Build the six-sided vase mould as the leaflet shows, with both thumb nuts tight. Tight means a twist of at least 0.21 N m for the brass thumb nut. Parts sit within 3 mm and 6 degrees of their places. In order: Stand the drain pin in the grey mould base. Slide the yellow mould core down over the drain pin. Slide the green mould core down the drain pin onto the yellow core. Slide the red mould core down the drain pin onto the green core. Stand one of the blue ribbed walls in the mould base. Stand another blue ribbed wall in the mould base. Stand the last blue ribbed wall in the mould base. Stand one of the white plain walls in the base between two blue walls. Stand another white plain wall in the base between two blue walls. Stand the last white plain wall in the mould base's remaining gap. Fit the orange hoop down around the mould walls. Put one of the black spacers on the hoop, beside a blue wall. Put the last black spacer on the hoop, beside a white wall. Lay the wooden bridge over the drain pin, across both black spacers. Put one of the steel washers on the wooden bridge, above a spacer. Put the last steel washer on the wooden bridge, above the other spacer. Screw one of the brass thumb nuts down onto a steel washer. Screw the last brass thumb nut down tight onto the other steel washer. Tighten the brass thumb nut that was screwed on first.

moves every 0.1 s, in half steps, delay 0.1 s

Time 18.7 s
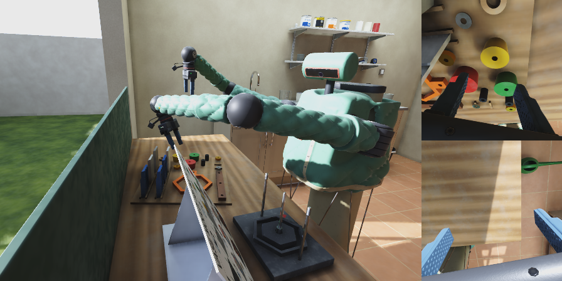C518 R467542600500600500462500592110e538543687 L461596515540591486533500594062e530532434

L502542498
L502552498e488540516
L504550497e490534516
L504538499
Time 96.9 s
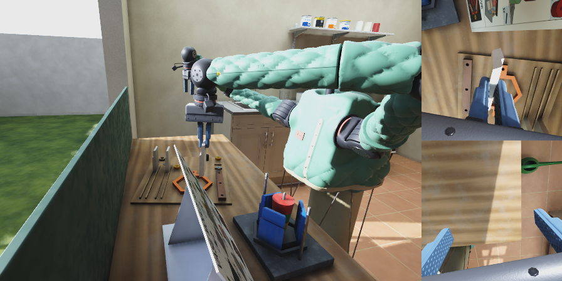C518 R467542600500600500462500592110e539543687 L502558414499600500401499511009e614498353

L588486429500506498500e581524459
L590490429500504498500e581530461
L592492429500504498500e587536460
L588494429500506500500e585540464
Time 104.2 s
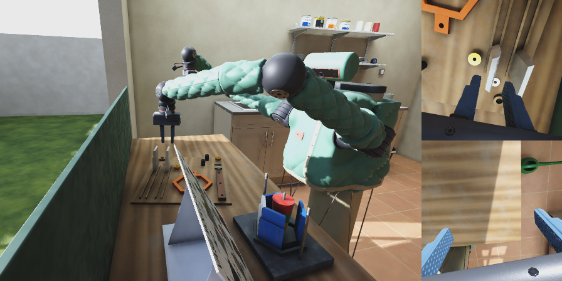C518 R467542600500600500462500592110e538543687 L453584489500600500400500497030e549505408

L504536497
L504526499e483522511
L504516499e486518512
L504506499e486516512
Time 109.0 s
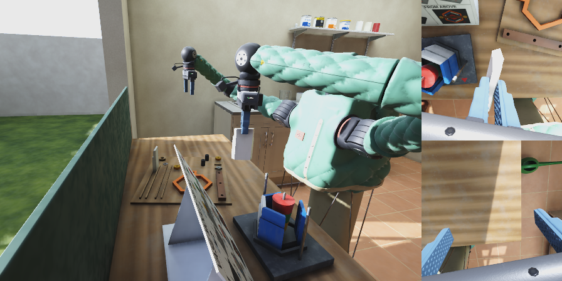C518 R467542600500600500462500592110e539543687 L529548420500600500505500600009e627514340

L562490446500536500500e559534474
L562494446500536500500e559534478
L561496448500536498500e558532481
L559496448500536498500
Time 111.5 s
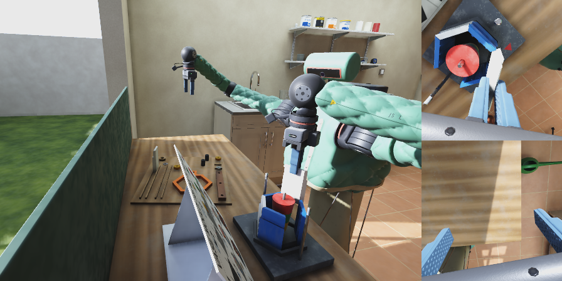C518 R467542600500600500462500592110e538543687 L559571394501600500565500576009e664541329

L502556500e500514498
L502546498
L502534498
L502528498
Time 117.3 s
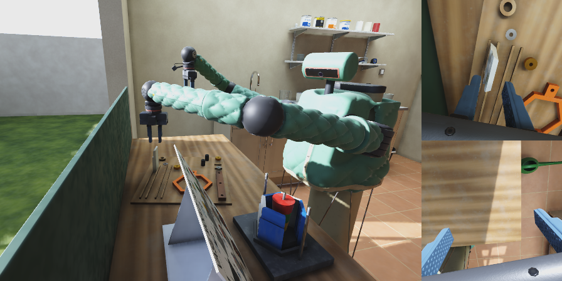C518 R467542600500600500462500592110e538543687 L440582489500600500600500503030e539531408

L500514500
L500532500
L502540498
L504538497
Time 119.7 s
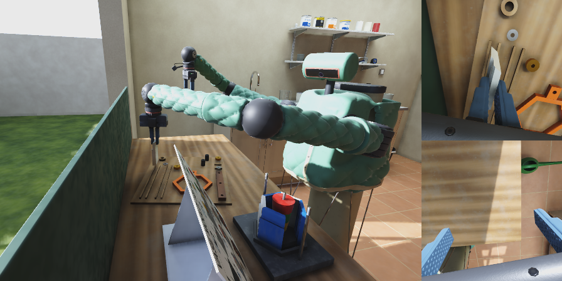C518 R466542600500600500462500592110e538543687 L440584489500600500600500503009e539532407

L552478445500476500500e529488451
L565474437500470500500e537488439
L574472428500468500500e548488430
L575472425500466500500e552486431
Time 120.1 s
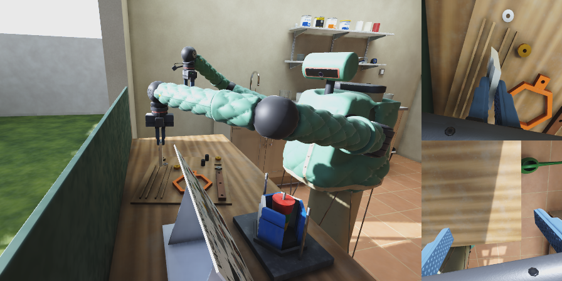C518 R467542600500600500462500592110e538543687 L452580476499600500598501522009e550527391

L574472428500466498500e552488435
L574470428500466498500e555490437
L575472425500466500500e561490436
L577472425500466500500e563490439
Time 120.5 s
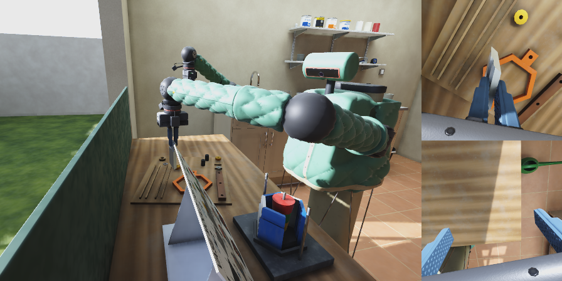C518 R467542600500600500462500592110e539543687 L467575460499600499589501546009e564523374

L577472425502466498500e564492443
L573472426502466498500e565492447
L573472426500466500500e570492446
L576472427500466500500e569496451
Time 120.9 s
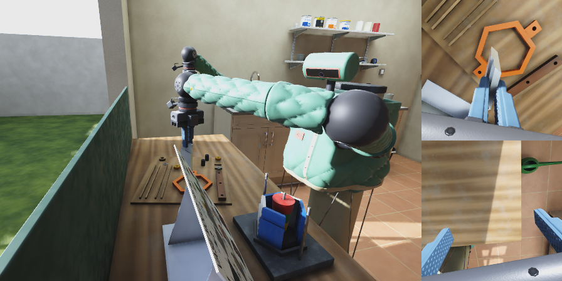C518 R467542600500600500462500592110e539543687 L485569442499600500572501569009e582520360

L575472425500466498500e570498454
L573472426500466498500e572498458
L575472425500466500500e580498457
L574472428500468500500e577502461
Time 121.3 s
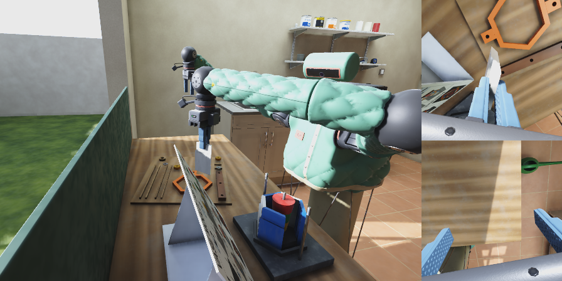C518 R467542600500600500462500592110e539543687 L499564428500600500554500584009e601519349

L574472428500466498500e576502466
L574474428500466498500e576506468
L573472426500468500500e578506471
L573474426500466500500
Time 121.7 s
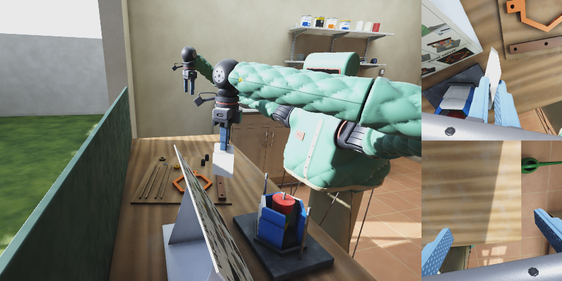C518 R467542600500600500462500592110e539543687 L516558410500600500529500596009e621520340

L575472425500466500500
L574474428500468498500
L574474428500466498500e578516482
L572474430500466500500e579514485
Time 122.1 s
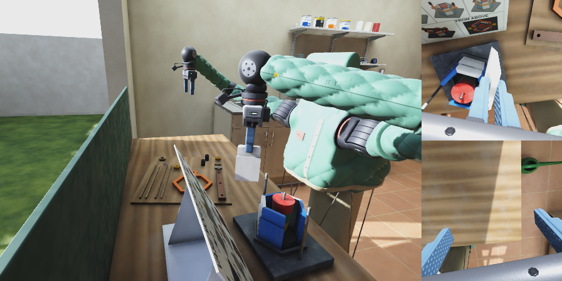C518 R467542600500600500462500592110e539543687 L532553393500600500503500600009e641524335

L574474428500466500500e577520488
L575478425500466500500e577530488
L570486430500468500500e567530491
L563496437500470498500e560526495
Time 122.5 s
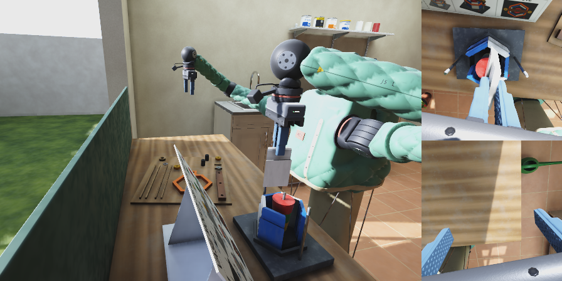C518 R467542600500600500462500592110e539543687 L546549379500600500480500598009e660530332

L545518454500480498500
L530540471498490500500
L514546488
L506538497
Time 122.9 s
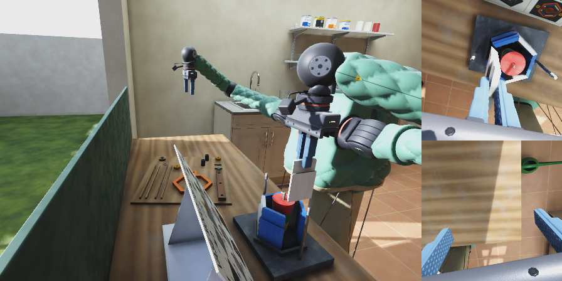C518 R467542600500600500462500592110e538543687 L554555371500600499468501595009e669536331

L502520502
hold
hold
hold
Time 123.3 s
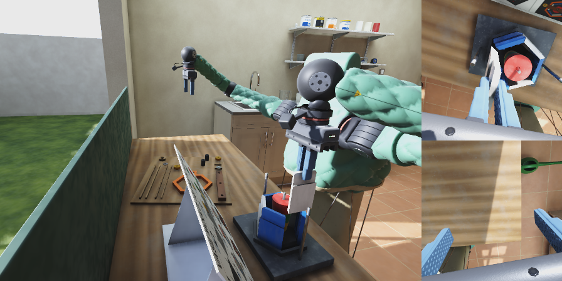C518 R467542600500600500462500592110e538543687 L555559371500600499468501595009e669537330

hold
L502512500
L500524500502498500500
L502526500
L502526500500500500500
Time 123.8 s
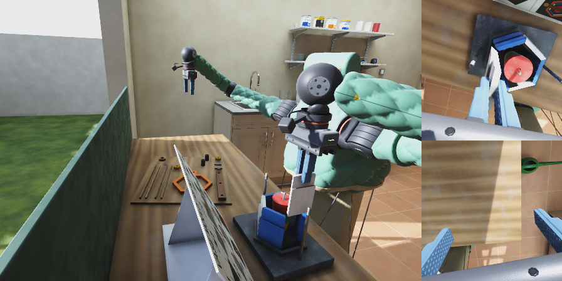C518 R467542600500600500462500592110e538543687 L554563371500600500467500594009e670539330

L504538501
L502548502e500510498
L502554500e498512498
L502556500e500512498
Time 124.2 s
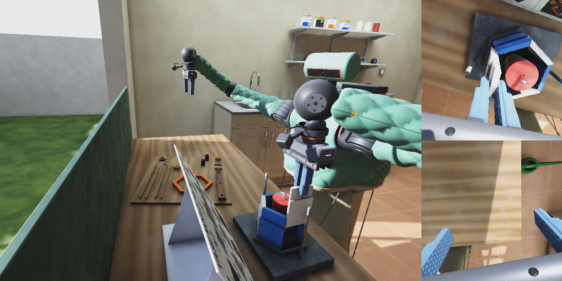C518 R467542600500600500462500592110e538543687 L554572371501600500467500594009e671542330

L502548502
L503534504
L503528504
L500522502
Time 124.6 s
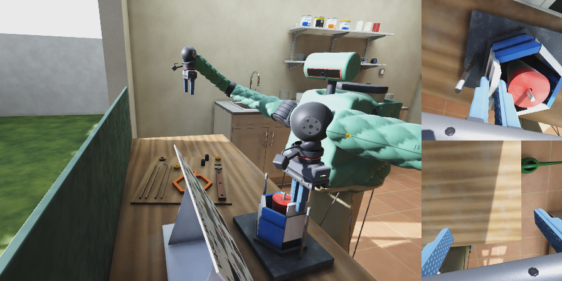C518 R467542600500600500462500592110e538543687 L554583371501600500467500594009e672544330

L502520502
L502518502
L502518500
L502518500
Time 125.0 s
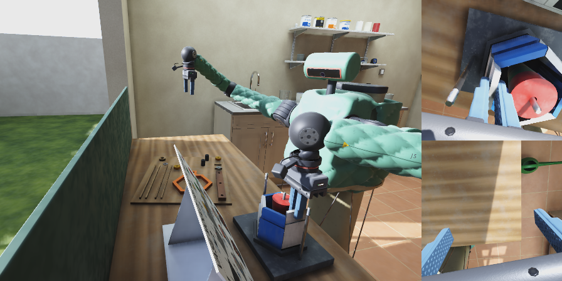C518 R467542600500600500462500592110e538543687 L554588371500600500467500594009e672546329

L502510502
hold
L502498500
hold
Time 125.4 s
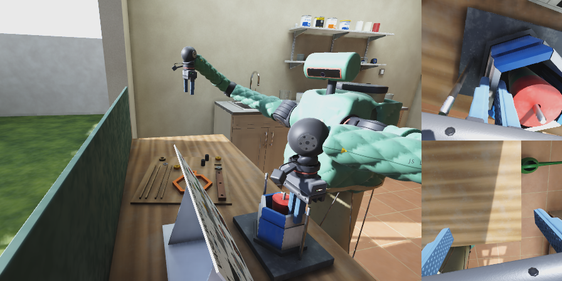C518 R467542600500600500462500592110e538543687 L554590371500600500467500594009e672546329

L502498500500500500515
L502498500500500500505
hold
hold
L502494500
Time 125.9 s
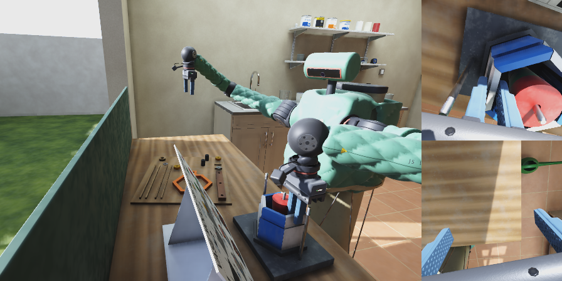C518 R467542600500600500462500592110e538543687 L554590371501600500467500594014e672546329

L502474500
L502450502
L501428504e482472503
L497418509
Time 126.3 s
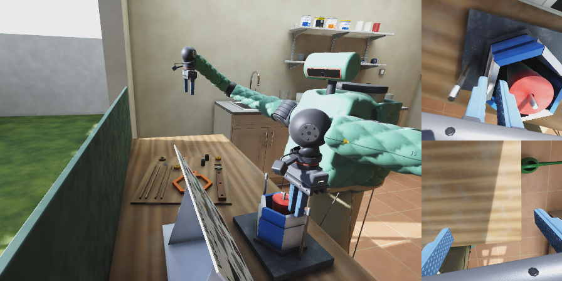C518 R467542600500600500462500592110e538543687 L554578372500600500467500594014e671543330

L484436527500492500500
L469462547500484500530
L454482568500476500500
L445492586500472500500e406450509
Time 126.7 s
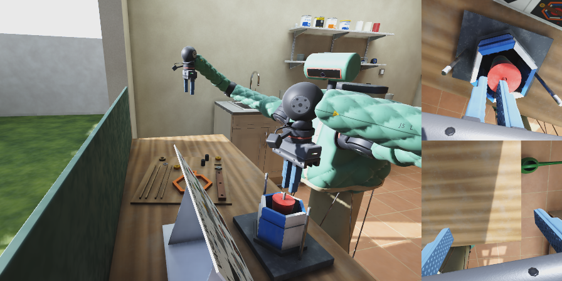C518 R467542600500600500462500592110e538543687 L547571381500600500457500590022e661536330

L440496593500470500500e397446514
L441494590500470502500e398454518
L443500588500470502500e398460522
L441508590502468502500e395464527
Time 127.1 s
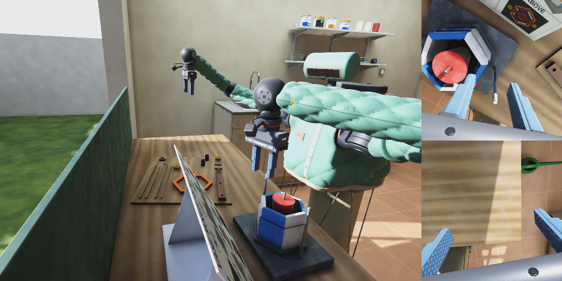C518 R467542600500600500462500592110e539543687 L534570402501600499437501578044e640525334

L441518588502470502500e395472529
L442526584502470500500e394476533
L444532584500470500500e396480535
L446534583500470502500e397484541
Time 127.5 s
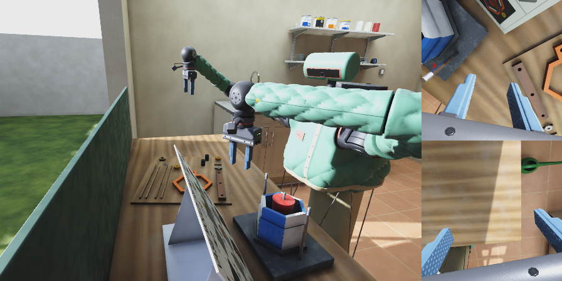C518 R467542600500600500462500592110e538543687 L520576421501600500421501561044e618519342

L446534583500470502500e399488542
L444534584500470502500e396490549
L444536584502472502500e397494553
L444536582502472502500e403498554
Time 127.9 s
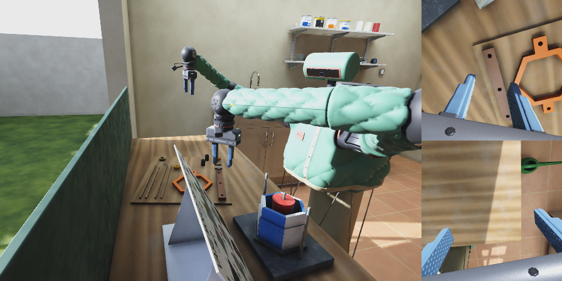C518 R467542600500600500462500592110e539543687 L508585440501600500409501542044e597515352

L444534584500470502500e402500560
L446532581500470502500e405502564
L446534583500470502500e407504567
L444536584500470502500e408510571
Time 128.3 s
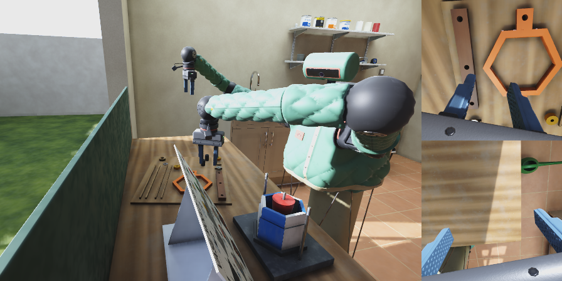C518 R467542600500600500462500592110e538543687 L495593459501600500402501520044e578514366

L446534581500472502500e412514573
L449530575500474502500e420514571
L460522557500480502500e438514558
L476514538500486502500e458512541
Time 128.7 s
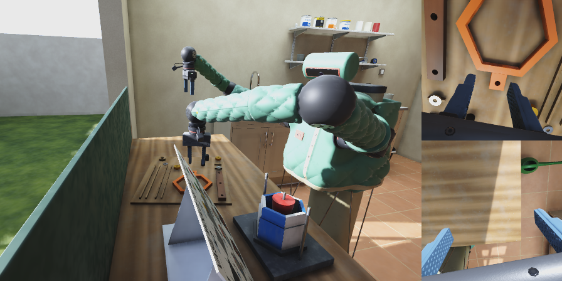C518 R466542600500600500462500592110e538543687 L484600475501600500400501501044e563515380

L489506518502492502500e475508524
Le485510510
hold
hold
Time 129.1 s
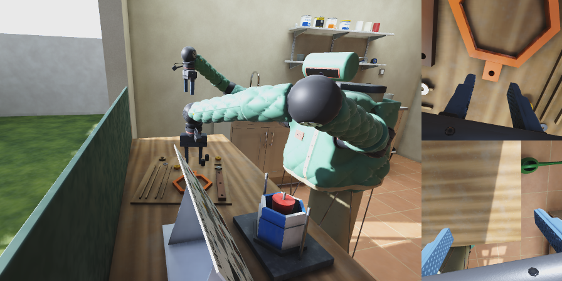C518 R467542600500600500462500592110e538543687 L483601478500600501400500497044e561516382

L502520500
L502542500
L502552498
L502546498
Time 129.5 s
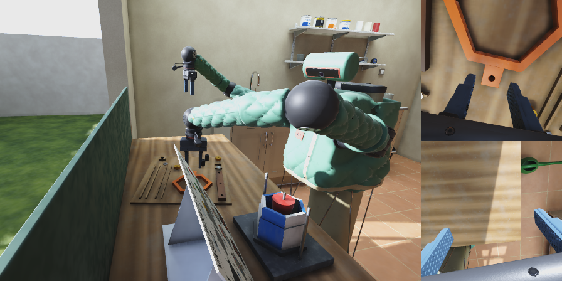C518 R466542600500600500462500592110e538543687 L482610478500600501400500497044e559520382

L504536499498500500500
L504524499
L504510499e489508510
hold
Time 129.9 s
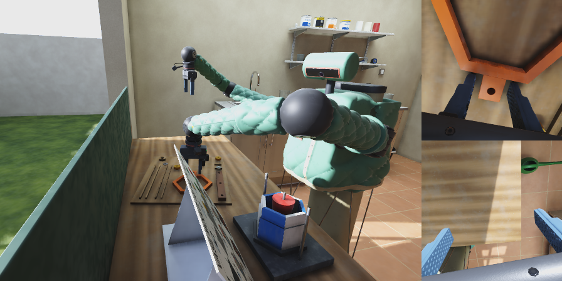C518 R467542600500600500462500592110e538543687 L483615478500600500400500497044e557523382

hold
hold
L502498500500500500460
L502498500500500500460
L502496500500500500464
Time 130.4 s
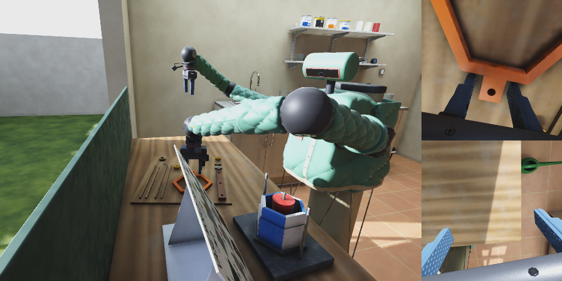C518 R467542600500600500462500592110e538543687 L483615478500600500400500497027e557522382

hold
L504486497
L504466497
L502452500
